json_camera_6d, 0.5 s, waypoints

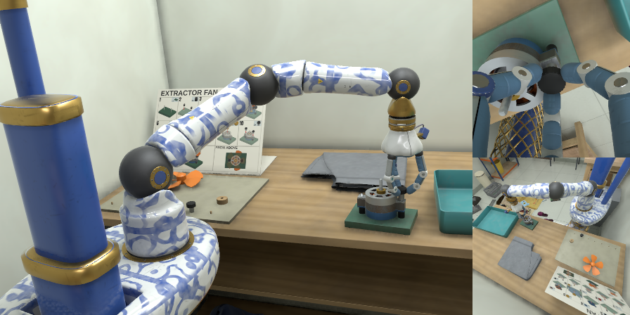R 396 73 1221, 9 95 31, 15 30 -94, 20, tips 0 -18 146, 16 9 146, -15 10 146. Base. Camera 595, -10 -94 -32
{"arm": {"position": [0.396, 0.073, 1.221], "rotation": [0.984, -0.132, 0.117, 0.151, 0.296, -0.943], "gripper": 0.020, "thumb": [0.000, -0.018, 0.146], "index": [0.016, 0.009, 0.146], "middle": [-0.015, 0.010, 0.146]}, "base": [0.000, 0.000, 0.000]}

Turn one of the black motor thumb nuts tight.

{"arm": {"position": [0.396, 0.072, 1.221], "rotation": [0.769, 0.130, -0.625, -0.631, 0.302, -0.714], "gripper": 0.023, "thumb": [0.000, -0.019, 0.146], "index": [0.017, 0.010, 0.146], "middle": [-0.017, 0.011, 0.146]}, "base": [0.000, 0.000, 0.000]}
